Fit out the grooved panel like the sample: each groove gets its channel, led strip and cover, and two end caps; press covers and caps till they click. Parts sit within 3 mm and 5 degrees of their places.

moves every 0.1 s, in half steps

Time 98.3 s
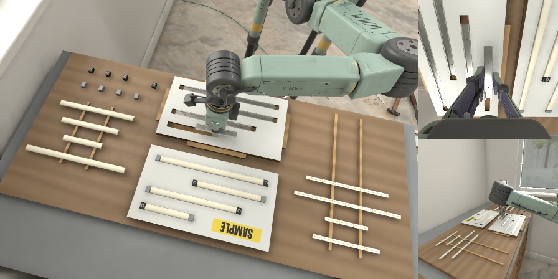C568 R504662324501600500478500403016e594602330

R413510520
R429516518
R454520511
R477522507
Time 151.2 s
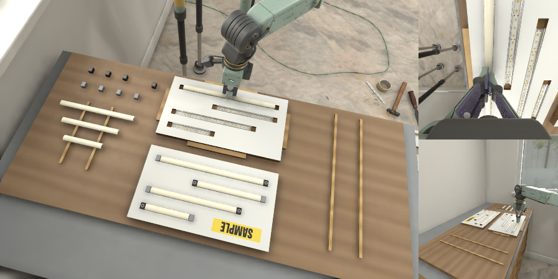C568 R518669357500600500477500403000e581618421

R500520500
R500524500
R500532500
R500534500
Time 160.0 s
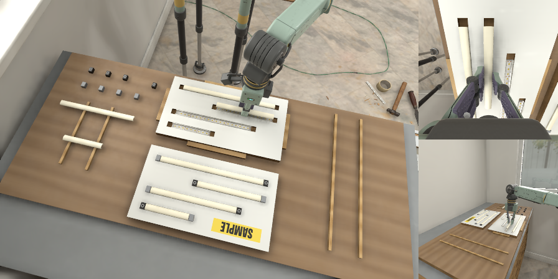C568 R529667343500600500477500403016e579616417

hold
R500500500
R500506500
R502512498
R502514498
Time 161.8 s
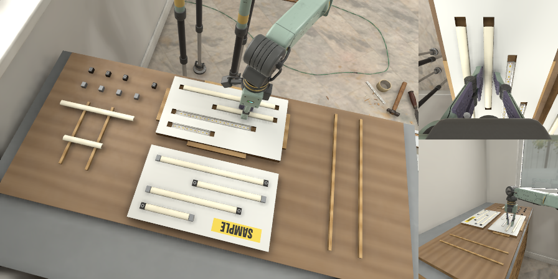C568 R530669342500600500477500403022e579617417

R500486500
hold
R500498500
hold
hold
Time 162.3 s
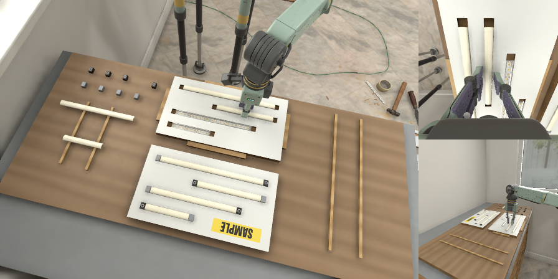C568 R530667343500600500477500403022e579616417

hold
R500500500500500500478
hold
hold
hold
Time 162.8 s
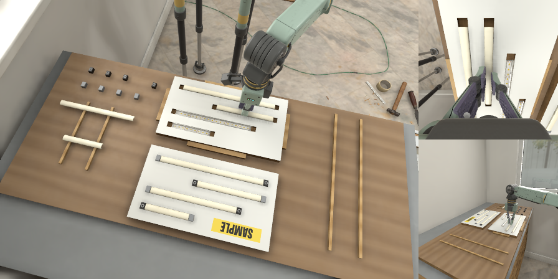C568 R530667343500600500477500403006e579616417

hold
hold
R500506500
R500512500
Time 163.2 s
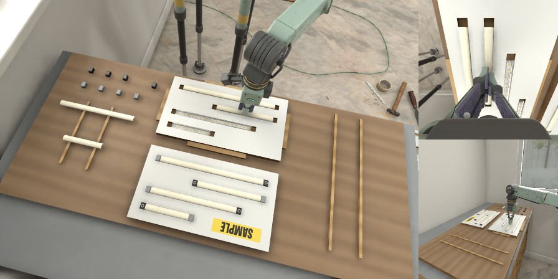C568 R530668343500600500477500403000e579616417

R500518500
R500520500
R500524500
R500532500
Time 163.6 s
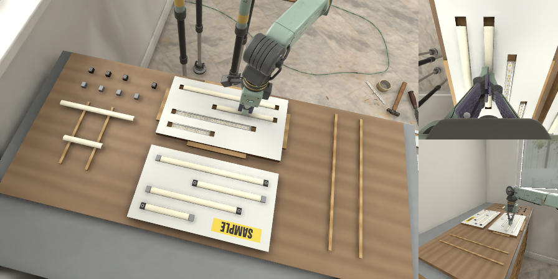C568 R530670343500600499477499403000e580618417

R500534500
R500534500
R500526500
R500514500
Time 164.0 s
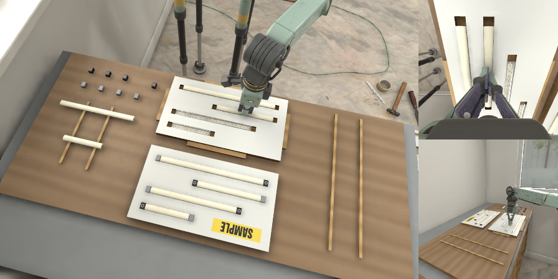C568 R530670342500600499477499403000e580618417

R500508500
R500502500
hold
R500502500
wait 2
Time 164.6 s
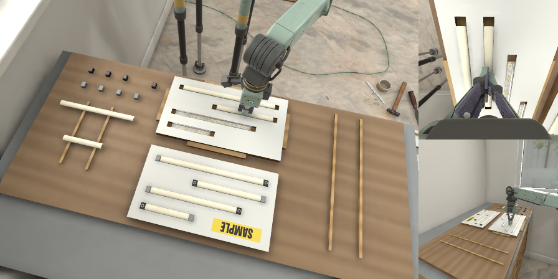C568 R530670342500600500477500403000e579617417

R496488500500500500524
R488472501
R458462499
R426466499
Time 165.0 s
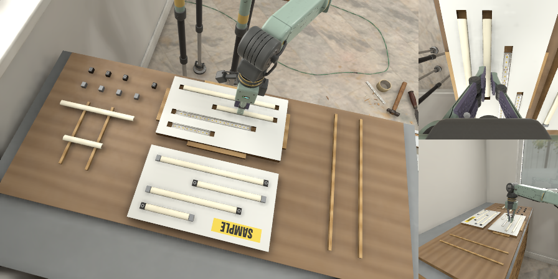C568 R524664342500600500477500403014e578615415

R400478498
R387492499
R383500499
R383502499
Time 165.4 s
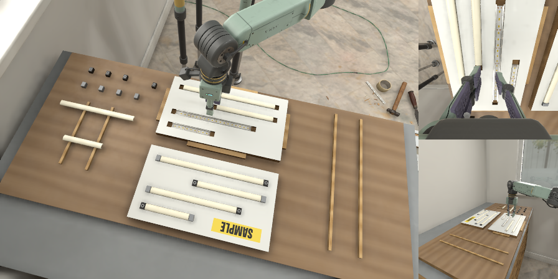C568 R500662342501600500477500403030e571610402

R383502499
R385502499
R387502499
R383502499
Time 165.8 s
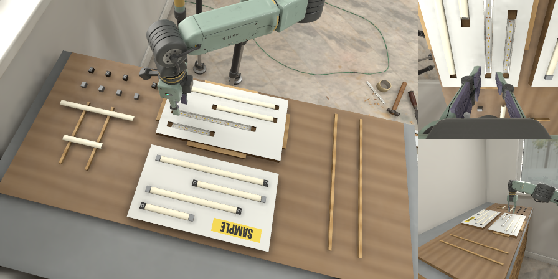C568 R476663342501600500477500403030e557606385

R384502497
R384500497
R383502499
R387502499
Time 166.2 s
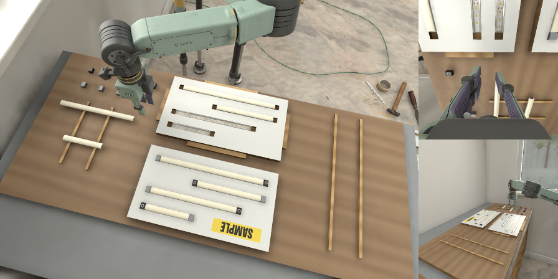C568 R451663342501600500477500403030e539604372

R389502499
R393502500
R409502500
R428502498
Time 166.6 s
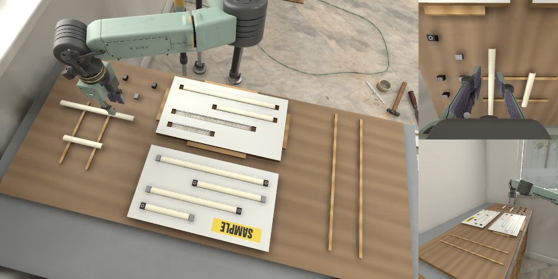C568 R430663342501600500477500403030e519604363

R454500499
R470500499
R486500498
hold
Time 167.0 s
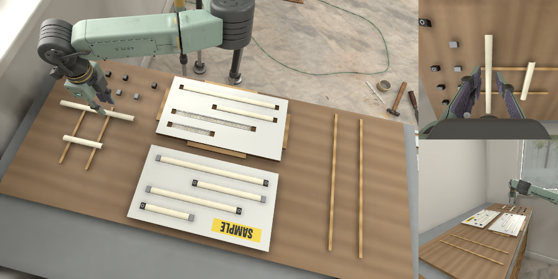C568 R424663342500600500477500403030e512604361

hold
hold
R488508503
R471518507
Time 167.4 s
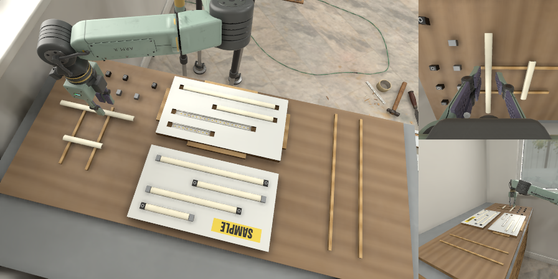C568 R423664342500600500477500403030e512604361

R457530509
R455540509
R469538506
R486528502
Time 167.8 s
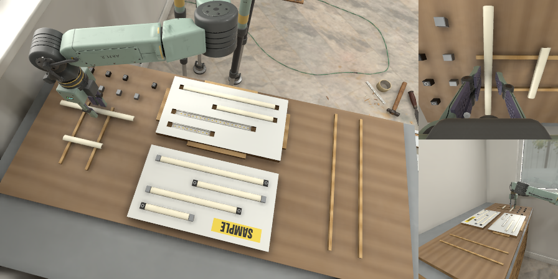C568 R415672344500600500478500403030e504607359

R496514502
hold
hold
hold
R500500500500500500480
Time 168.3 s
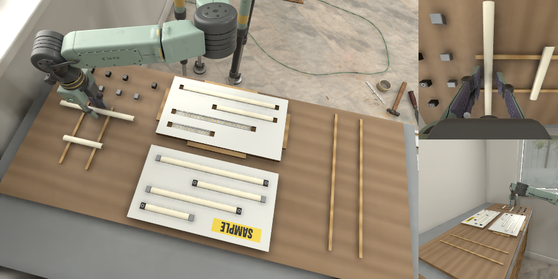C568 R415673344500600500477500403030e504608359

hold
hold
hold
hold
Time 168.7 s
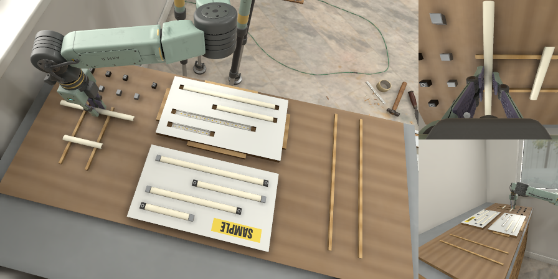C568 R415673344500600500477500403016e504608359

hold
hold
R500500500500500500493
R500498500
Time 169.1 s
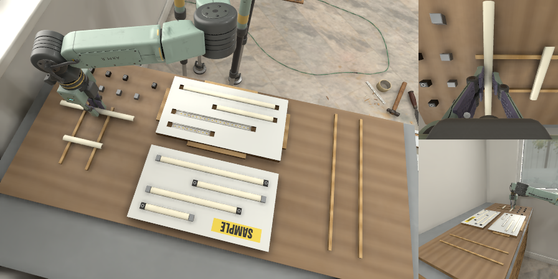C568 R415673344500600500477500403016e504608359

R502486500
R506472499
R527458497
R551452496
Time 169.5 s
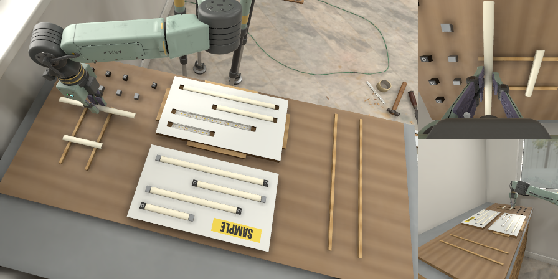C568 R418666343500600500477500403016e506606360

R579460493
R597476493
R606492492
R608498492
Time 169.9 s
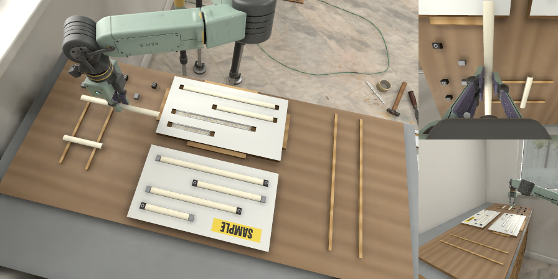C568 R439662342500600499477499403016e524603365

R608500492
R608500492
R606502492
R608502492
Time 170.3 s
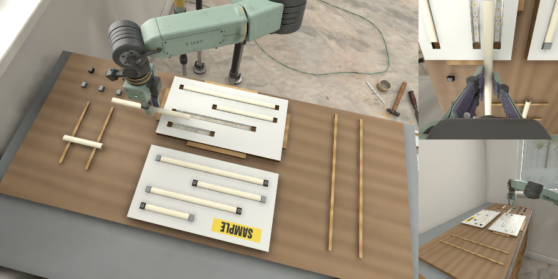C568 R462662340500600500477500403016e543604374

R608500492
R606500492
R608500490
R604500492
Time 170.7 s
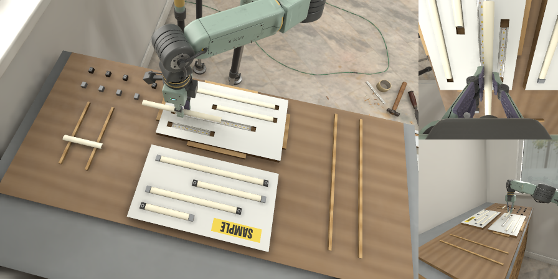C568 R484662338500600500477500403016e558607386

R602504492
R593508493
R577514495
R557520497
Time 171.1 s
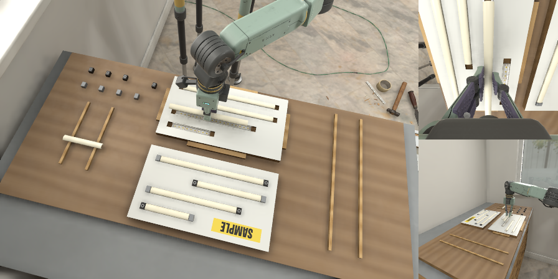C568 R502664337500600500477500403016e568610397

R530522497
R512520497
R502512498
R500504500
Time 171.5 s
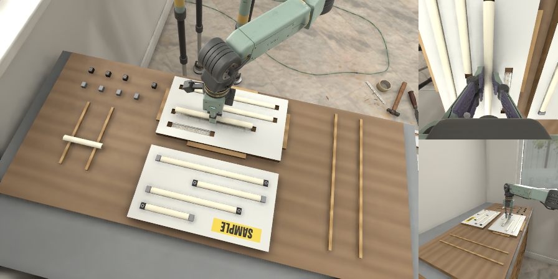C568 R505667336500600500477500403016e570612399

hold
hold
R500506500
R500512498
R498514498
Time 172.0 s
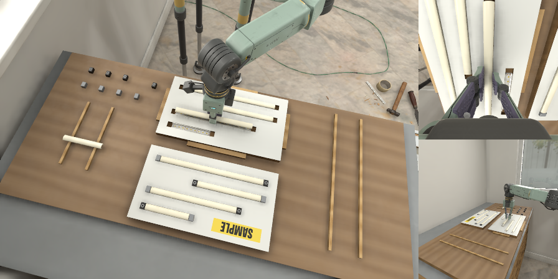C568 R505668336500600500477500403016e570613399

R498512500
R500510500
R500506500
hold
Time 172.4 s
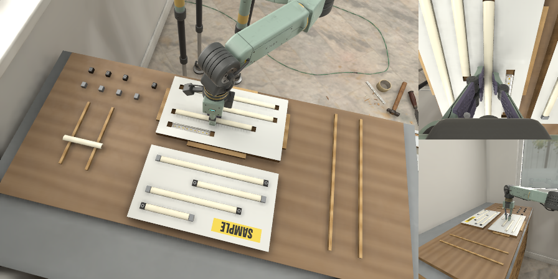C568 R505670336500600500477500403016e570614399

R500502500
hold
hold
R500500500500500500510
R500500500500500500506
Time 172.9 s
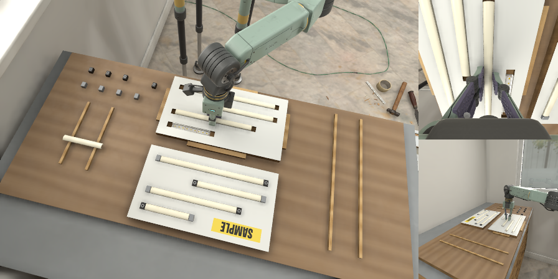C568 R505670336500600500477500403020e570614399

hold
hold
R500496500
R500488502
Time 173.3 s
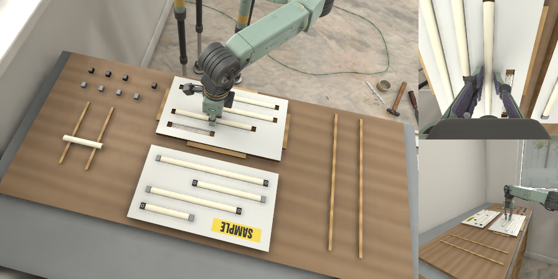C568 R505670336500600500477500403022e570614399

R502484500
R500488500
R500494500
hold
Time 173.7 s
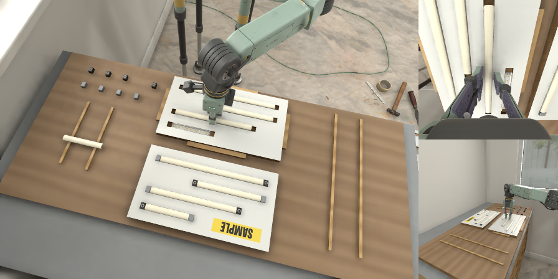C568 R505668336500600500477500403022e570613399

R500498500
hold
hold
R500500500500500500478
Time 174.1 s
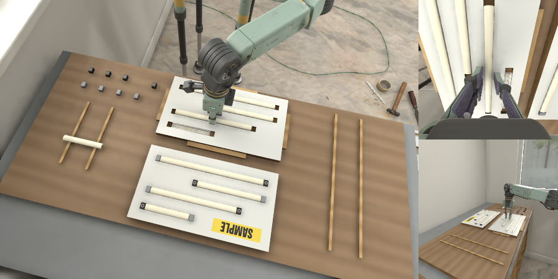C568 R505667336500600500477500403022e570613399

hold
hold
hold
hold
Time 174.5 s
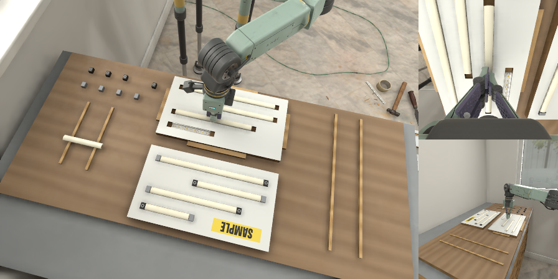C568 R505667336500600500477500403000e570613399

hold
R500504500
R500512500
R500518500
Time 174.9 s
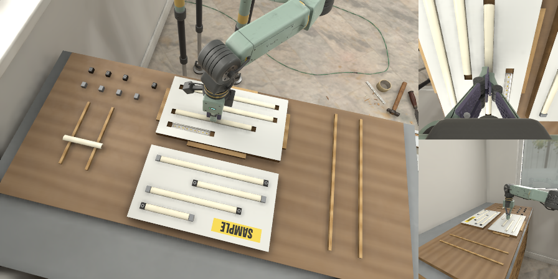C568 R505669336500600500477500403000e570613399

R500520500
R500524500
R500532500
R500534500
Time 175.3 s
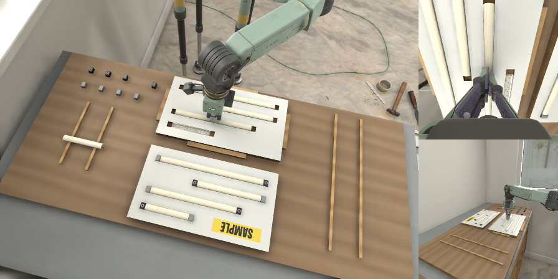C568 R505670336500600499477499403000e570614399

hold
R500526500
R500514500
R500508500
R500502500
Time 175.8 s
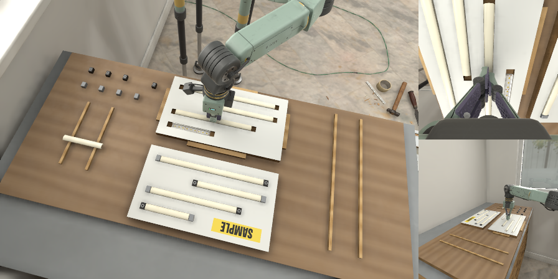C568 R505670336500600500477500403000e570614399

hold
R500502500
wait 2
R496488500500500500524
R488474497
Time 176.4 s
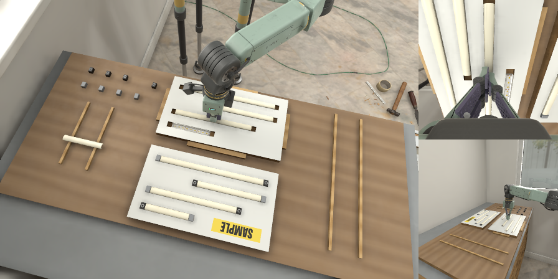C568 R505669336500600500477500403000e570613399

R463464492
R433466486
R407476483
R398490480500498500500
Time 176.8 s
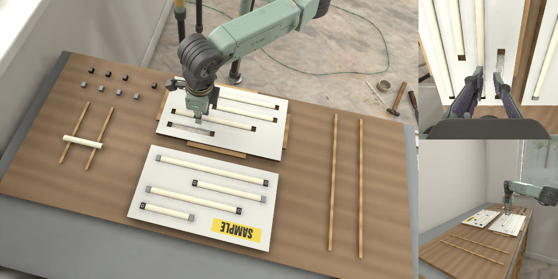C568 R492662334500600500477500403025e562609390

R394498480
R392502479
R390502479
R392502477
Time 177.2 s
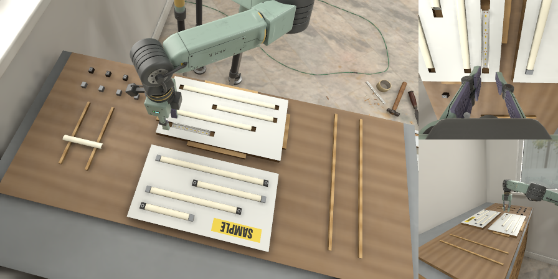C568 R469662330500600500478500402030e546607376

R394502480
R394502480
R392502479
R390504477
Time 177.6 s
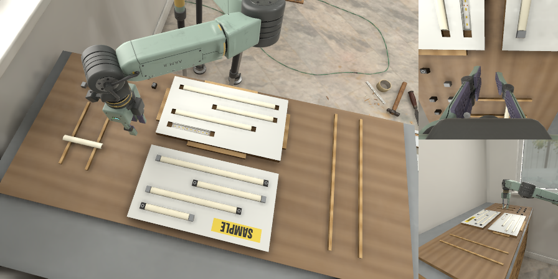C568 R446662325500600500478500402030e527606365

R392502477
R394502478
R396502480
R404504481
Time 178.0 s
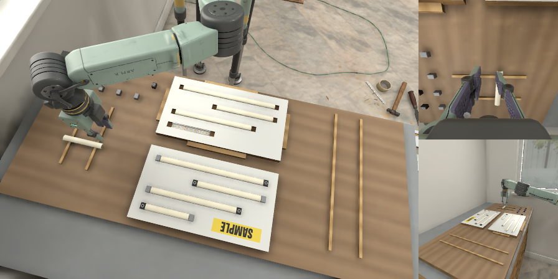C568 R423663321500600501478501402030e504608359

R419502483498498502500
R435502486
R457502491
R475500493500500500500
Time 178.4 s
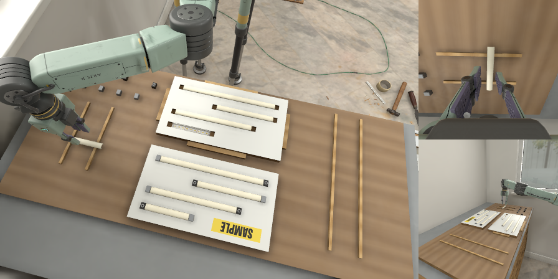C568 R409663318500600500479500402030e490609358

R488500497
R496500500
hold
hold
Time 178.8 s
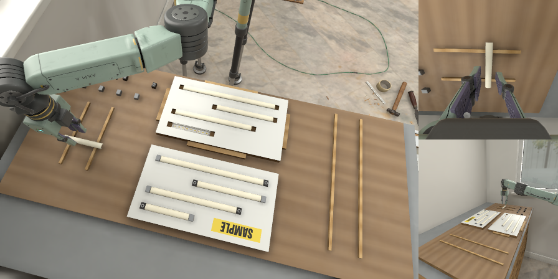C568 R407663318500600500479500402030e487609358

R502510498
R506522497
R508536497500502500500
R506542499
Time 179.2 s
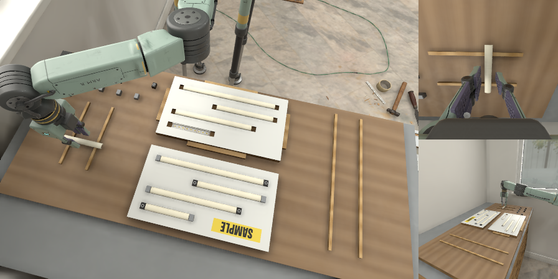C568 R408669317500600500478500402030e489611358

R502536500
R502522500
hold
R500502498
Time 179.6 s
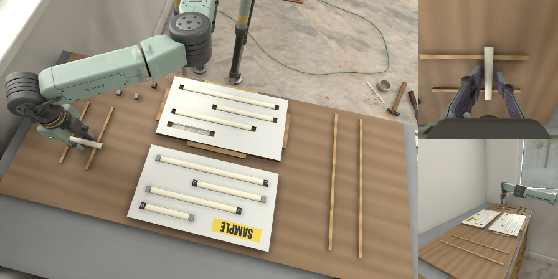C568 R409673317500600500478500402030e490614357

R498500500500502500500
hold
R500500500
R500500500500500500480
hold
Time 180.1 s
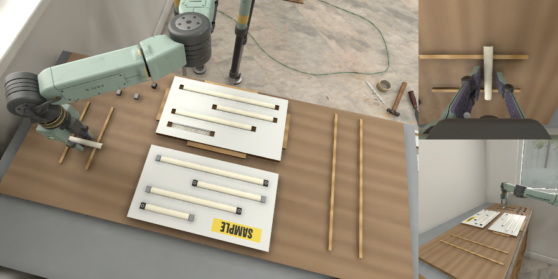C568 R408673317500600500477500403030e489614357

R500500500
hold
hold
hold
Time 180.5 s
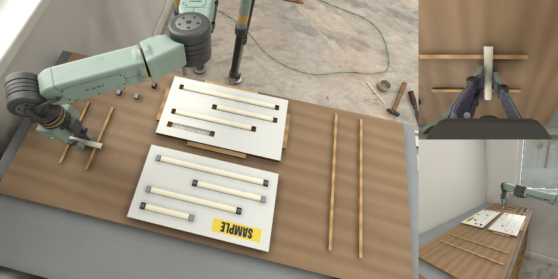C568 R408673317500600500477500403016e489614357

hold
R500500500500500500493
R500498500
R502486500
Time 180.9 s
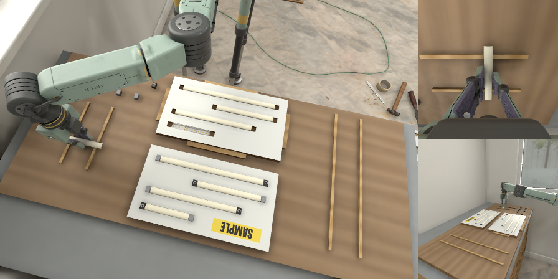C568 R408672317500600500477500403016e489614357

R506472501
R528456503
R551450508
R579460511
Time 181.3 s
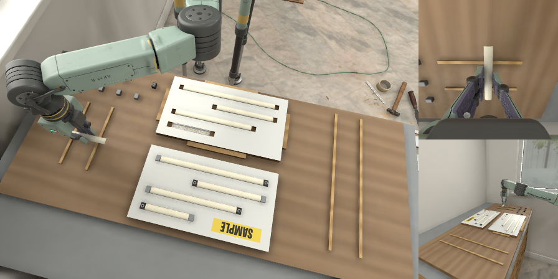C568 R416663318500600500477500403016e495609358

R597476513
R607492514
R609498517
R609500517
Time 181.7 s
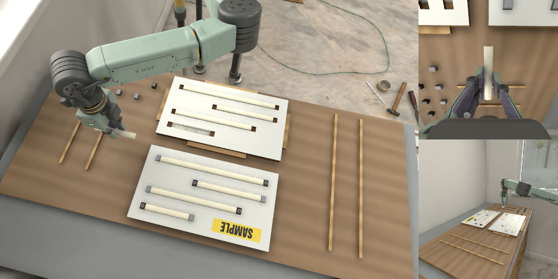C568 R438661322500600499477499403016e516606362

R607500516
R607502514
R609502515
R609502517
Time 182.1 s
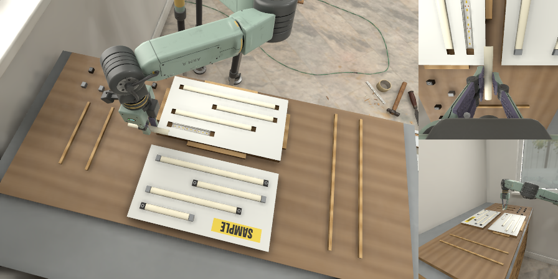C568 R461661325500600500477500403016e537606370

R607502516
R599504513e573514549
R593508513
R575514511
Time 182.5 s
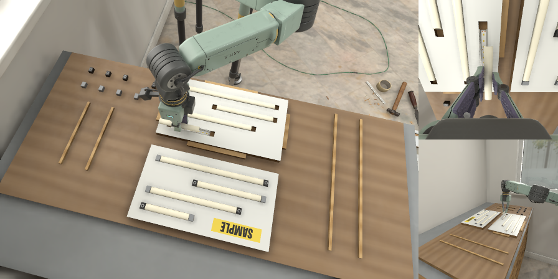C568 R482663328500600500478500403016e553609380

R555518508
R532522506
R514520502
R504512500
